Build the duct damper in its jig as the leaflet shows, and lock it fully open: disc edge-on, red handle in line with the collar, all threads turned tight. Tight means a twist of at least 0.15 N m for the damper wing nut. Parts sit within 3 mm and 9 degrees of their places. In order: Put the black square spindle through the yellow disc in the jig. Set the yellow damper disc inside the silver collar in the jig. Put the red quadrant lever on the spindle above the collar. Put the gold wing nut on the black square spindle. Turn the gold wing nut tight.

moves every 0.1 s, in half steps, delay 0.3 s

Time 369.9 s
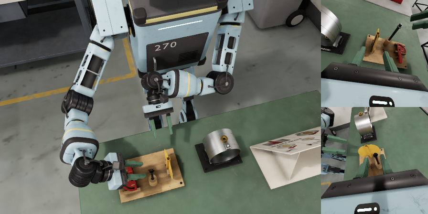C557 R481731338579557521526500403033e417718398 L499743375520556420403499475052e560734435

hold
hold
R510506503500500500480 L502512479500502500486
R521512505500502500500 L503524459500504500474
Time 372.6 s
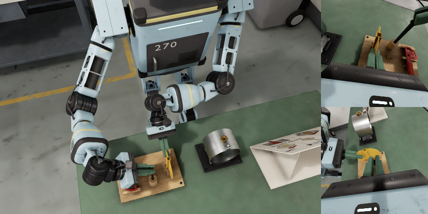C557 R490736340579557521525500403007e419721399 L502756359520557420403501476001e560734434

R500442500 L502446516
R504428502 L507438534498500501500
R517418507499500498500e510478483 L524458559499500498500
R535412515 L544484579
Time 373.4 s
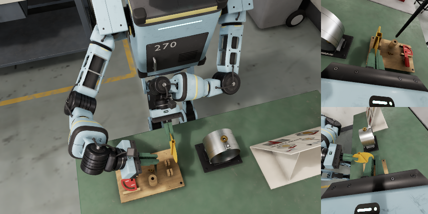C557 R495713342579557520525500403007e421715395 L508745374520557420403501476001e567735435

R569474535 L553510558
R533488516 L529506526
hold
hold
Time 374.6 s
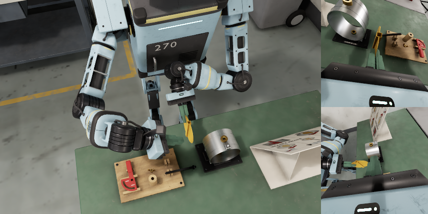C557 R515701351579557521526500403000e430712391 L523748393521557421403500475001e583743444

R504544499493498525506 L546508534500498500500e541514530
R506554501492498530508 L562510535e555514539
R506560501490496534500 L571510528
R504560499490496534504 L574510518
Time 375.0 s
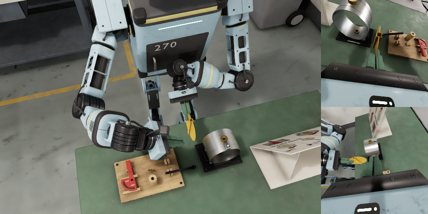C557 R515705351574564520527499404002e430711390 L526748397521557421403500475001e586744446

R503560498490498534500 L564510511
R503560498490498534504 L549506507
R503558498490496534500 L532504504499498498500
R503558500490496534505 L518502502
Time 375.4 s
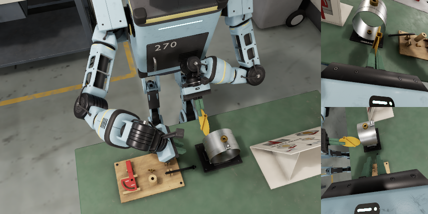C557 R516718351556582516529499404014e433709389 L542751403521558421403500474001e600745454

R503558500490498534500
R502556499490498534504 L503500500
R502556499490496534500
R503556498490496534504
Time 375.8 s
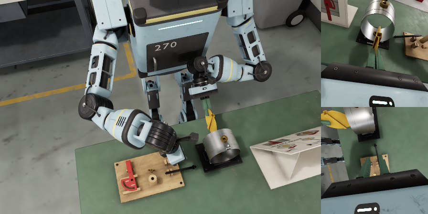C557 R517731351532594510531499405023e438707387 L548752403522557421404501473001e608743458

R503556498490498534500 L500498500
R502558499489498533500
R502556499491496526500
R500552500494498516500
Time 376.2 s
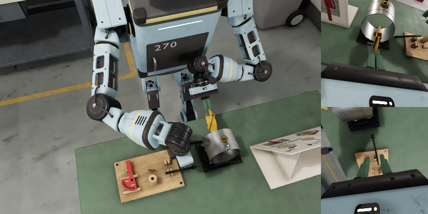C557 R517744350507600503533500406031e446706386 L548752403522557421404501473001e608743459

R500538500
R500524500
R500512500500500500500
hold
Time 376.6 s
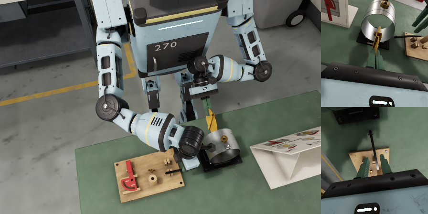C557 R517755350490599497534500406031e453708386 L548752403522557421404501473001e608743458

hold
hold
R498512501500500500497
R496524501498502501493e500518507
R494536499
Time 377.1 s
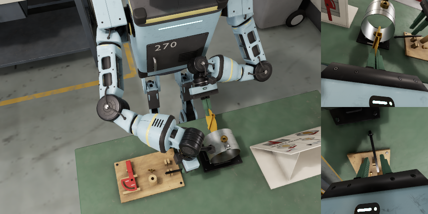C557 R518758350490599497534500406031e454709387 L548752403522557421404501473001e608743458

R494540499500502500500
R494538499
R497530500
R498520501
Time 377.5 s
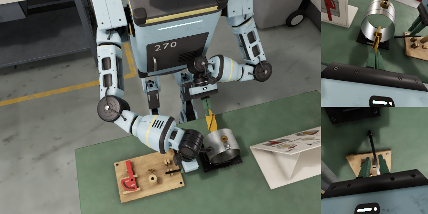C557 R517762350490599496534500406024e454712388 L548752403522557421404501473001e608743458

R500510500
hold
R500502500
R500500500500500500476
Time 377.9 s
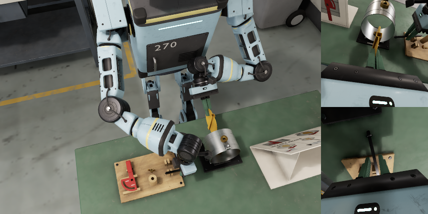C557 R516769350490599497533500406024e454714389 L548752403522557421404501473001e608743458

hold
hold
hold
hold
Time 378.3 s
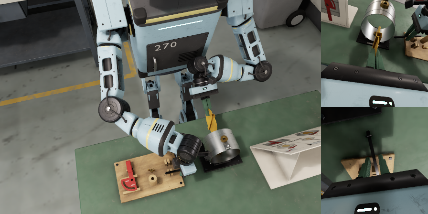C557 R516770349490599497533500406019e454714389 L548752403522557421404501473001e608743458

hold
R501488502502492499500
R501476502503484498500
R502476503505476497500
R503482505506470498500
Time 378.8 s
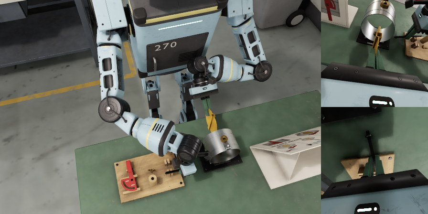C557 R516769350490599497535500406007e454714389 L548752403522557421404501473001e608743458

R506488508508466497500
R509490509507466495500
R507494510508466494500
R507496510508466494500
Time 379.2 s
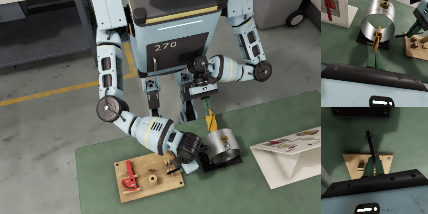C557 R517765350492600499551503414007e453712388 L548752403522557421404501473001e608743458

R506498508508466497500
R507500510508466497500
R507502510507466495500
R506504508507466495500
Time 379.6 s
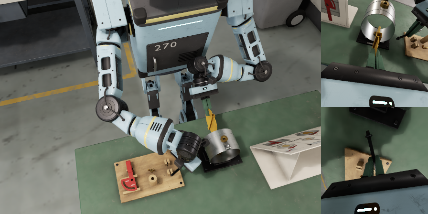C557 R518764352495600503572506431007e452711388 L548752403522557421404501473001e608743458

R506506508507466495500
R506506508508466494500
R506508508509466496500
R506510508508466497500
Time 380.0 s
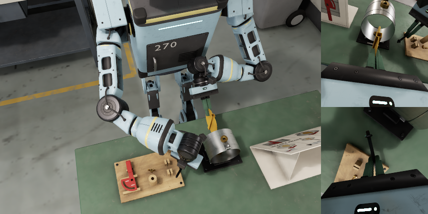C557 R520764354496600507588507452007e453710387 L548752403522557421404501473001e608743458

R506510508507466495500
R506510508507466495500
R504512509507466495500
R504512509508466497500
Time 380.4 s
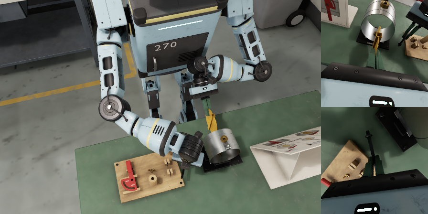C557 R521767356496599512597506477007e455710387 L548752403522557421404501473001e608743458

R503512508508466497500
R505512507507466495500
R505514507507468495500
R503518508508470497500
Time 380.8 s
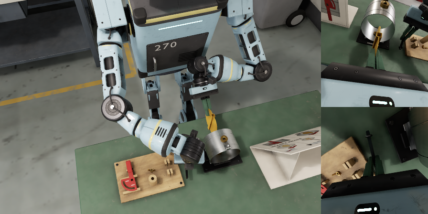C557 R522769358495598517600504504007e457710388 L548752403522557421404501473001e608743458

R502518506505476497500
R501516504503484498500
R500512500502492499500
R500508500
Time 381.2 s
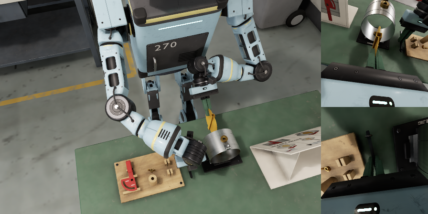C557 R523773359493598521596501527007e460711388 L548752403522557421404501473001e608743458

hold
R500506500500500500500
hold
hold
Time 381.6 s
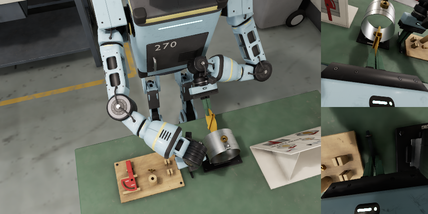C557 R523774360493597521595500533007e461711389 L548752403522557421404501473001e608743458

R500504500500500500513
R500500500
hold
R497498500
R497488502496500498500
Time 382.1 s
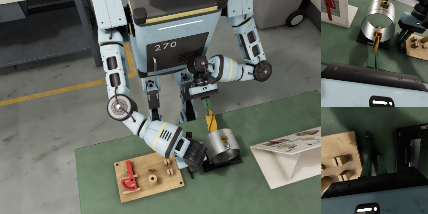C557 R523774360493597521594500533020e462711389 L548752403522557421404501473001e608743459

R497476507489500495503e469504498
R495474513478502493500
R491478526471502491500
R489484533469500490500
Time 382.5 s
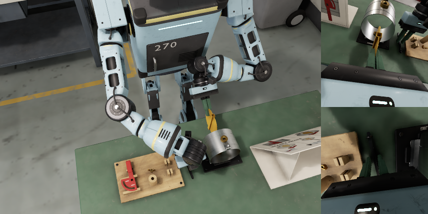C557 R522772360493598519594500533023e460711388 L548752403522557421404501473001e608743458

R487490534469500490503
R488492535467500489500
R488492535467500489500
R487492534467500489500
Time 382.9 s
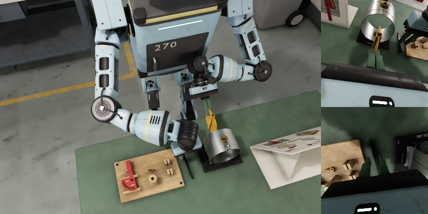C557 R520768366501600498595500533026e447713388 L548752403522557421404501473001e608743458

R488492535466500490503
R488490535466500490500
R489488533469500490500
R491490529474500491500
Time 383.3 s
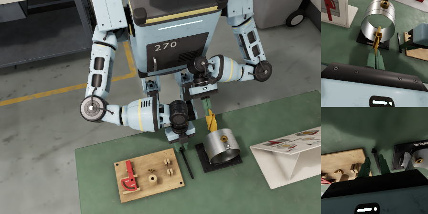C557 R518766374510596473595500533029e436714390 L548752403522557421404501473001e608743458

R492494523481500494500
R495496513488500496500
R499498508492500499500
R498500504
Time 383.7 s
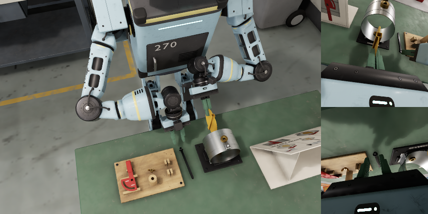C557 R515764381517587453594500533029e430717393 L548752403522557421404501473001e608743458

hold
hold
hold
R502510496500498500486
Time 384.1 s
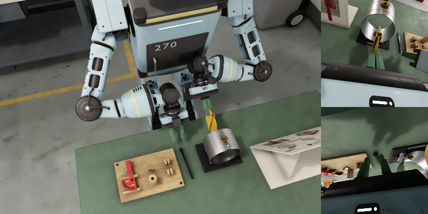C557 R515764382518584449595500533029e429718394 L548752403522557421404501473001e608743458

R505520489
R506528484500498500500
R507532483
R507528485
R505520489500498500500
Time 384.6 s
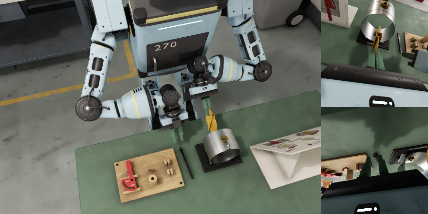C557 R515766381518584449594500533015e429719394 L548752403522557421404501473001e608743458

R503516490
R501514492
R501510494
R502506496
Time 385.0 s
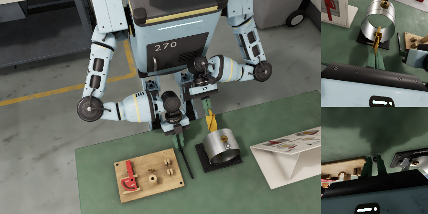C557 R517772378519584449594500535015e430720395 L548752403522557421404501473001e608743458

hold
hold
R498504501500500500485
hold
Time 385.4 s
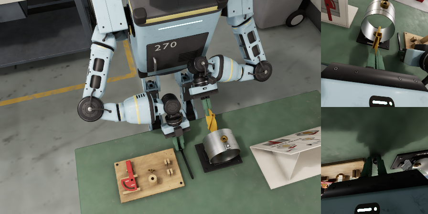C557 R517774376519584449594500535015e430720395 L548752403522557421404501473001e608743458

hold
hold
hold
hold
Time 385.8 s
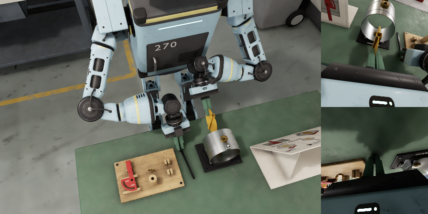C557 R517774376519584449594500535007e430720395 L548752403522557421404501473001e608743458

R500490500
R500474500
R502454499
R502444499502502496500
R507436495509508491500
R510432490516514488500e503482490
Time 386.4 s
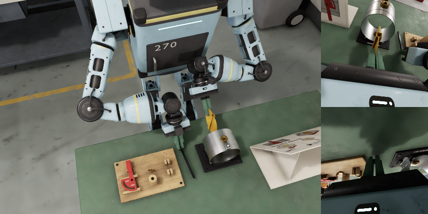C557 R517769376519584449594500535007e430718394 L548752403522557421404501473001e608743458

R515432490521518485500
R515436490524520483500
R515438490526522484500
R515440490524522485500
